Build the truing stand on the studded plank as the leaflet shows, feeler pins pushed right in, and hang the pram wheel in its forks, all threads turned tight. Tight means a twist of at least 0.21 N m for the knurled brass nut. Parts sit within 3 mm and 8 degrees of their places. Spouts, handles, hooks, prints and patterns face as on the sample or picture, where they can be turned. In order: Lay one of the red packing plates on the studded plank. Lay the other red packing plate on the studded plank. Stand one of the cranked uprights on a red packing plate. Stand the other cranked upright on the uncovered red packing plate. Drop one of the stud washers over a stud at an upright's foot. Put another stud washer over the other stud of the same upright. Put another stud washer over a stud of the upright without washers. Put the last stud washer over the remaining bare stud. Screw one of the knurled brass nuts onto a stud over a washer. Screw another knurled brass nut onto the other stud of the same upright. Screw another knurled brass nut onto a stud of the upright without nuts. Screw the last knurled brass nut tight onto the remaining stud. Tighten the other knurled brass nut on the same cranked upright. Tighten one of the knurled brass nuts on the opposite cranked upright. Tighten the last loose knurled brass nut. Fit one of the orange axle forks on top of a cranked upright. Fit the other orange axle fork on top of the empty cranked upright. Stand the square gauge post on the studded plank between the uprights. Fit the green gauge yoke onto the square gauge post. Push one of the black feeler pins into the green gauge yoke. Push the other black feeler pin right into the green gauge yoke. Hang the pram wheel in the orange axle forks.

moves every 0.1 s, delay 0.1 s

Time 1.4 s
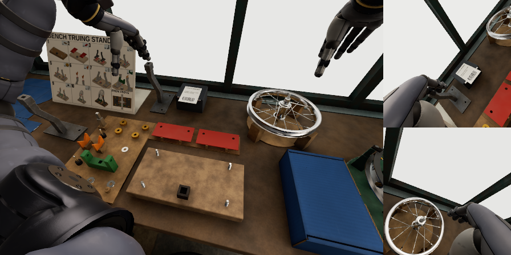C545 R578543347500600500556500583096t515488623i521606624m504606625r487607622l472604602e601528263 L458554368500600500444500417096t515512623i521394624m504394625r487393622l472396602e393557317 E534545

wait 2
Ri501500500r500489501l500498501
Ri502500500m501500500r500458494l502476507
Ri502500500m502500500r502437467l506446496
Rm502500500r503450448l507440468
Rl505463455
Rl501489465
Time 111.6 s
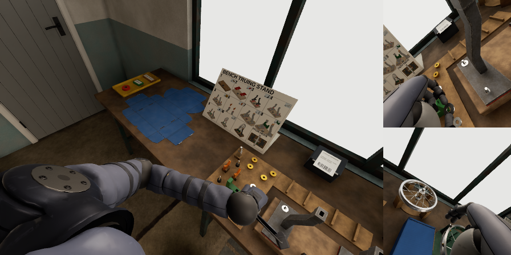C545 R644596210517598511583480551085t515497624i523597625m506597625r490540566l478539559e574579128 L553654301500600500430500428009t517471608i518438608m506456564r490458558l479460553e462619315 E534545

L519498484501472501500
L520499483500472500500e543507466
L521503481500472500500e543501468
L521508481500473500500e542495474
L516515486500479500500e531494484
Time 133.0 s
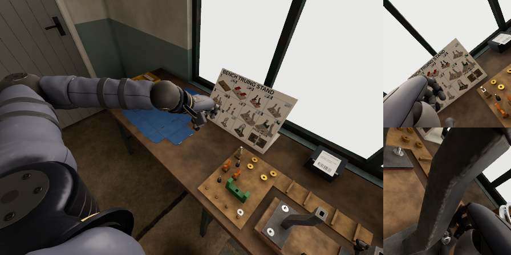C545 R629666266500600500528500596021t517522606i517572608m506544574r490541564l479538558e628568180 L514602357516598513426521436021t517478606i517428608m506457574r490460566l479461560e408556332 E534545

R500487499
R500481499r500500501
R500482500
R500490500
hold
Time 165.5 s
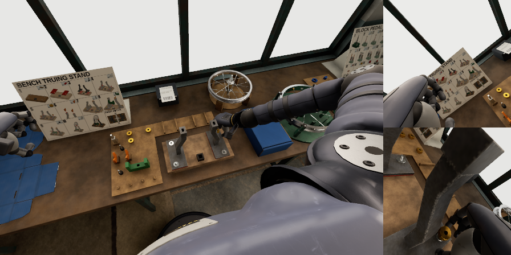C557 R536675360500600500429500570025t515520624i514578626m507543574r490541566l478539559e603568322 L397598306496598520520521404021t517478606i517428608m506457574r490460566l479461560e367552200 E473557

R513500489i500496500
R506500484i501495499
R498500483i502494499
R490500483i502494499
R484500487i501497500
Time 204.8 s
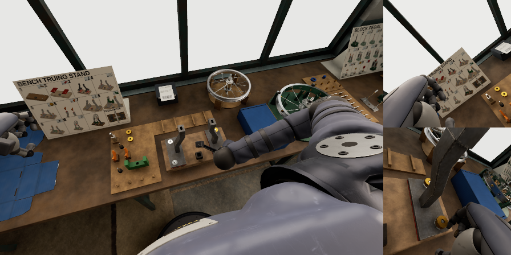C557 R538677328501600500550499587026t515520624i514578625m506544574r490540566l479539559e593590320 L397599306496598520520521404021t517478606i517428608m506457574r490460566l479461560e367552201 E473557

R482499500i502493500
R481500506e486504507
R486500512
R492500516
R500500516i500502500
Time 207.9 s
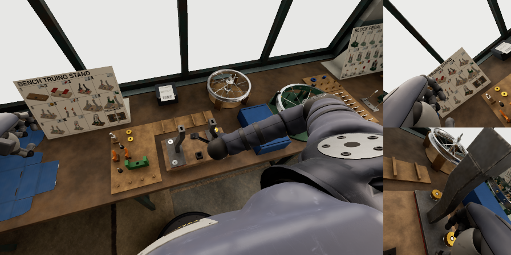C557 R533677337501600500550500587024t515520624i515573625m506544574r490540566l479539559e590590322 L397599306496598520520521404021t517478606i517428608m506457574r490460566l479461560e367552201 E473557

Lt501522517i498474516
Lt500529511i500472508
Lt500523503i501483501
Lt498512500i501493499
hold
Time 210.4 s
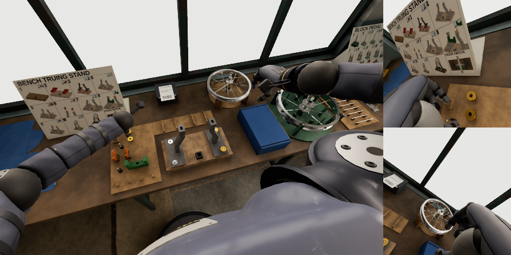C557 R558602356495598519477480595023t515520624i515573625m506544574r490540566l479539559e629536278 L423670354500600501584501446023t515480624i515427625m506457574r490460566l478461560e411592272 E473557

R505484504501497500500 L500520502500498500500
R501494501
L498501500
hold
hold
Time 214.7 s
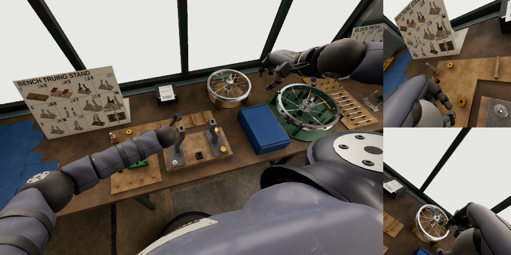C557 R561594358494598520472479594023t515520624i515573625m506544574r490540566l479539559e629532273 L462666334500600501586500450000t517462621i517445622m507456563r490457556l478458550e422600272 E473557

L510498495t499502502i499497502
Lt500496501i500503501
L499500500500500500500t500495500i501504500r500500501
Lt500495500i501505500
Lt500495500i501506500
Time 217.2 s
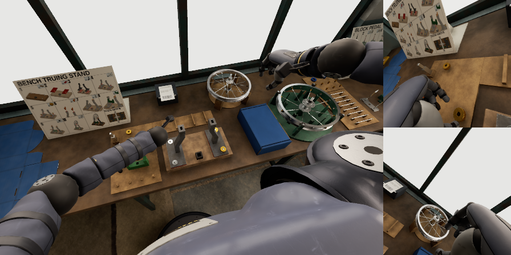C557 R561594358494598520472479594023t515520624i515573625m506544574r490540566l479539559e629532273 L451677341501600500587499450023t515480625i515427626m507457574r490460566l479461559e423602271 E473557

L501507500
hold
hold
L500500500
L500501500
L500509500
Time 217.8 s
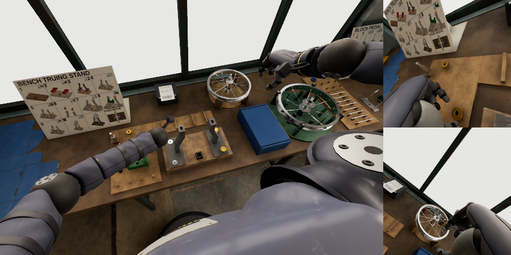C557 R561594358494598520472479594023t515520624i515573625m506544574r490540566l479539559e629532273 L451679341500600500587499450023t515480625i515427626m507457574r490460566l479461559e424602271 E473557

L500518500501500501500
L500519500
L500514500
L500507499
hold
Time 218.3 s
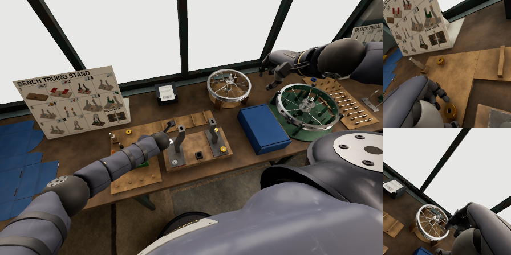C557 R561594358494598520472479594023t515520624i515573625m506544574r490540566l479539559e629532273 L451687341500600500587500450023t515480625i515427626m507457574r490460566l479461559e428604270 E473557

hold
hold
Lt500494500i500506500
hold
Lt500494500i500506500
Lt500495500i500506500
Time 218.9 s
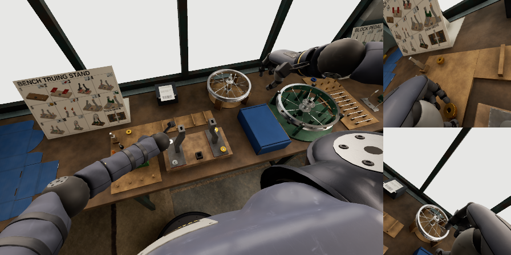C557 R561594358494598520472479594023t515520624i515573625m506544574r490540566l479539559e629532273 L451687341500600501587501450017t515476625i515431626m507457574r490460566l479461559e428604270 E473557

Lt500495500i500506500
Lt500498499i500504499
Lt500493498i501507498m500500499r500500498l500500499
Lt501489496i502511496m500500497r500500497l500500497
L500500500t501488497i502511497r500500497l501500497
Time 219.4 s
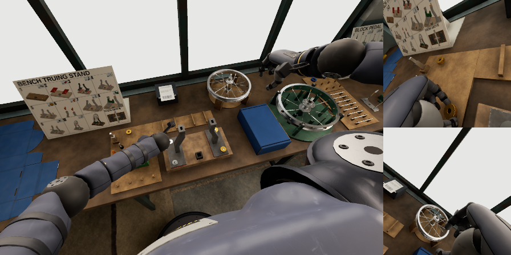C557 R561594358494598520472479594023t515520624i515573625m506544574r490540566l479539559e629532273 L451687341500600501587501450013t515473624i515434626m507456573r490460565l479461559e428604270 E473557

Lt501487497i501512497m500500497r500500497
Lm500500497r500500497l501499497
Lm500500497r500500497
Lm500500497r500500497l500500498
L500494500t502488497m500500497r500499497l500500498
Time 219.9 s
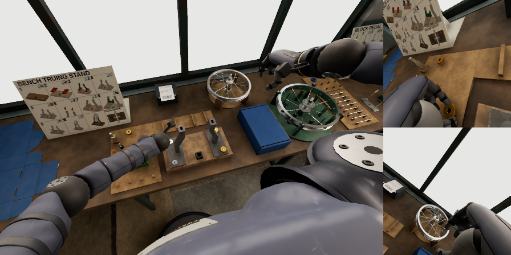C557 R561594358494598520472479594023t515520624i515573625m506544574r490540566l479539559e629532273 L451687341500600501587501450012t515472624i515435626m507456568r490460560l479460554e428604270 E473557

L501483501
L502470503m500500497r500499498l500499498
L507460507
L513456510
L523460511m500499498r499499499l500499499
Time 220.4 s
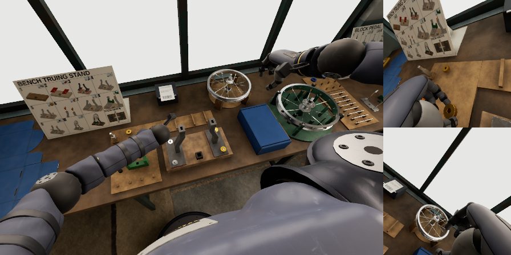C557 R561594358494598520472479594023t515520624i515573625m506544574r490540566l479539559e629532273 L453673343500600501587501450012t515472624i515435626m507456564r491459557l479460552e425601272 E473557

L531468503
L536479486
L536490470r500498499e509506498
L534497462e507510494
L532503461e509513492
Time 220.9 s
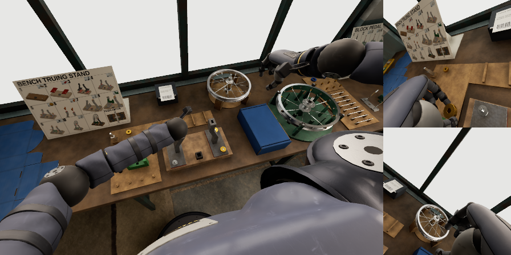C557 R561594358494598520472479594023t515520624i515573625m506544574r490540566l479539559e629532273 L470661337500600501587501450012t515472624i515435626m507455563r490457556l478459551e429599275 E473557

L530510461e512515490
L525516468e513517488
L515523482e513518486
L506522493e510515487
L501512498
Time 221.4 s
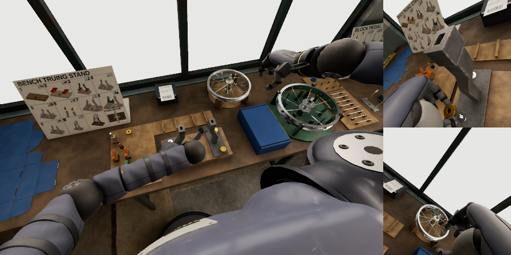C557 R561594358494598520472479594023t515520624i515573625m506544574r490540566l479539559e629532273 L482669322499600501587501450012t515472624i515435626m507455563r490457556l478459551e435607269 E473557

hold
hold
hold
L499501500
L499503500
L499505500
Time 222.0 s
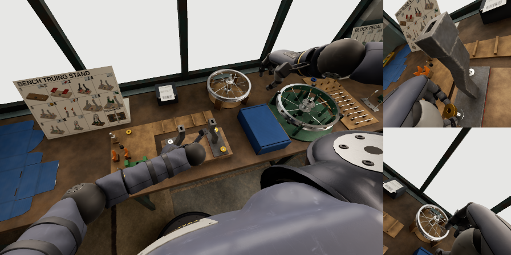C557 R561594358494598520472479594023t515520624i515573625m506544574r490540566l479539559e629532273 L482671322500600501587501450012t515472624i515435626m507455563r490457556l478459551e436609267 E473557

L500505501
L500505501
L500505500
L500505499
L500504499
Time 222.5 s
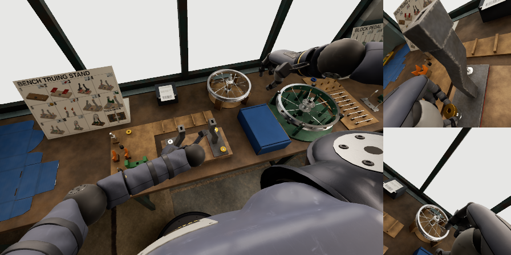C557 R561594358494598520472479594023t515520624i515573625m506544574r490540566l479539559e629532273 L482674322500600501587501450012t515472624i515435626m507455563r490457556l478459551e437610267 E473557

L500505500
L500505500
L500505500e502505495
L500503500
hold
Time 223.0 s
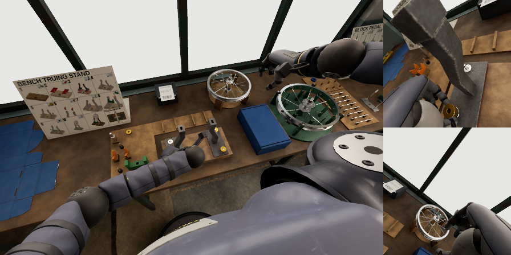C557 R561594358494598520472479594023t515520624i515573625m506544574r490540566l479539559e629532273 L482676322500600501586501450012t515472624i515435626m507455563r490457556l478459551e438611266 E473557

hold
hold
R493511500499496500500t501505500i500496500 Lt501492498i502508498
R485523500498491500500 L499501500t500498500i500502500
R477534501496485500500t500504500i500496500 Lt500501500i500499500
R473540502494480499500t500504500i500496500 Lt500502500i499498500
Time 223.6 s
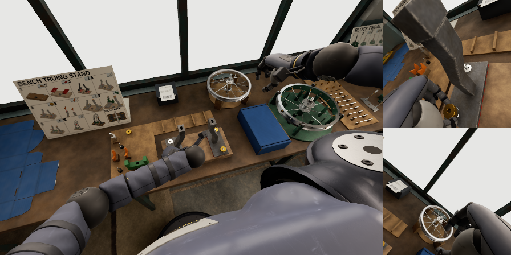C557 R558598358493598519466480592019t515524624i515571625m506544574r490540566l479539559e629533276 L482676322500600501587501450013t515473624i515435626m507455563r490457556l478459551e438612266 E473557

R472542502493476499500i500496500 Lt500503500i500497500
R474540502493475499500t500504500i500496500 Lt500504500i500495500m500500501
R476537501494475499500t500504500i500496500 Lt500506500i500494500m500501505r500501502l501502503
R477535501494475499500t500504500i500496500 Lt500504500m500502507r500502506l500502505
R478533501493474500500t500504500i500496500 Lt500502500m499501507r500502504l500501504
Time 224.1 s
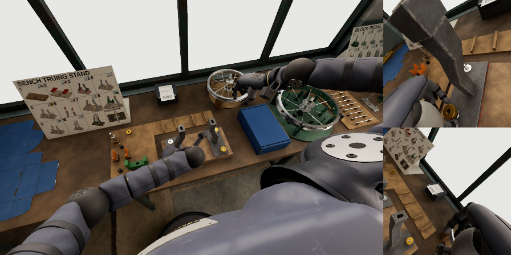C557 R545620358490599503431491572011t515529624i515565625m506544574r490540566l479539559e624542295 L482676322500600501587501450021t515478624i515429626m507456564r490457556l479459551e438612265 E473557

R478532501493474500500t500504500i500495500 Lm499500506r500502506l500500502
R477532502494474500500t499504500i500495500 Lr500501505l500500502
R477532501494474499500t499504500i500495500
R477532501494474499500t500504500i501495500 Lm500500502r500500502
R476533501494474499500t500504500i500495500e465535530 Lr500500501l501500502
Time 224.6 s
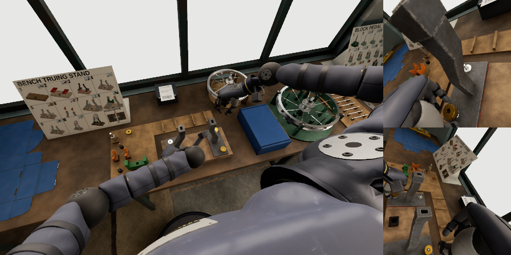C557 R533637358494599486406499533001t515535624i516558626m506544574r490540566l479539559e615561311 L482676322500600501587501450024t514480624i515426626m506457573r490460565l478461557e438612265 E473557

R476535501493474500500t500504500i500495500e460535528
R475536501493474499500t500504500i501495500 L500500500
R475539500494475499500t500504500 Lm500499500l500500501
R474542501494475499500i501495499
R477546500494477499500t501506498i501494498m500500498r500500498l500500499
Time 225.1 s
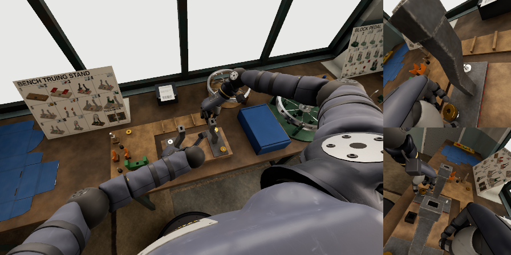C557 R520657358504596473401501486000t515539625i517551626m506544574r490540566l479539559e592581326 L482676322500600501587501450024t514480624i515426626m506457574r490460566l479461559e438612265 E473557

R480547500495480499500m500500497r500500497l500500498
R488542500498488499500m500500497r500500497l501500497
R495533500500495500500m500500497r500500497
R501519500r500501498l501501498
Rt500505498i500496498m500500498r500501498
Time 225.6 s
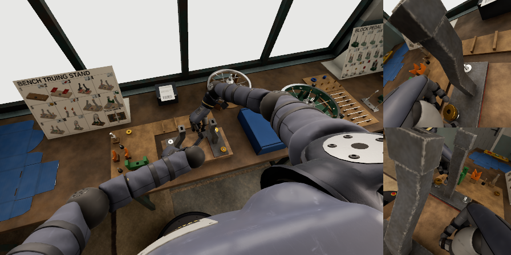C557 R512679358514594468409499458000t515540624i517551626m506544570r490540563l479539557e563596330 L482676322500600501587501450024t514480624i515426626m506456574r490460566l479461559e439612265 E473557

Rt500504498l500501499
R500500500500500499500i501496499
hold
hold
R500504500
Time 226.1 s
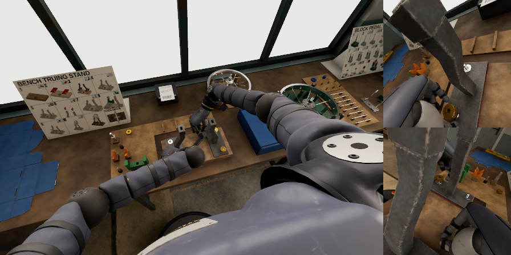C557 R512680358514594468409500458000t515540624i517552626m506544569r490541561l479540555e561596330 L482676322500600501587501450024t514480624i515426626m506456574r490460566l479461559e439612265 E473557

R500508500501499500500
R500509499
R500511498t500508497i501493497
R500512498t500511496i502489495m500500498r500501498l500500498 Le497494507
Rm500500497r500501497 Le495486515
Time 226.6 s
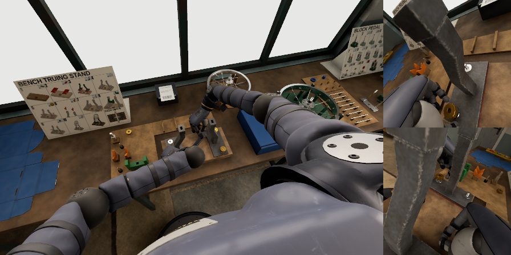C557 R512681360514594469409500458000t517540624i517551625m506544569r490541561l479540555e558597331 L482676323500600501587501450024t514480624i515426626m506456574r490460566l479461559e438612266 E473557

Rm500500497l500501498 L500500503e495482518
R501511496t498512497m500500497r500501498l500501498 L501500502e497483516
Ri500489496r500501498 L504499499e500493507
Rm500501498 L509498496e505504497
L513499500e511509493
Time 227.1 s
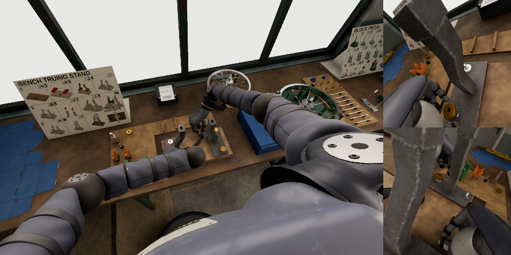C557 R512681360515594470409500458000t519541624i519551625m506544564r490543557l478541552e558597331 L483676322499600501587501450024t514480624i515426626m506456574r490460566l479461559e437605273 E473557

Rt498512496l500500499 L514500507e517509493
Ri501488495 L516500506i501505499e518509493
L517501500i501507499e516507494
L515501493i501509499
L510501487i500511499
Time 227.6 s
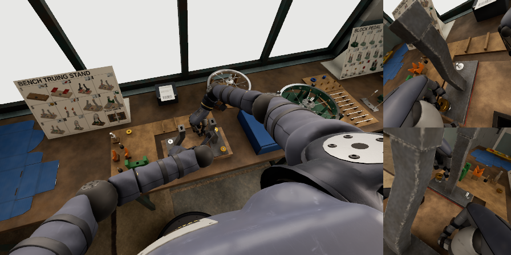C557 R512681360515594470409500458000t519541624i518551625m506545563r490543556l478541551e558597331 L490676323499600501587501450027t514480624i515420626m506456574r490460566l479461559e445609269 E473557

L502501483i500510498
L493501483i499505499e490509489
L488501489i499499500
L485502495i499496501
L484501503
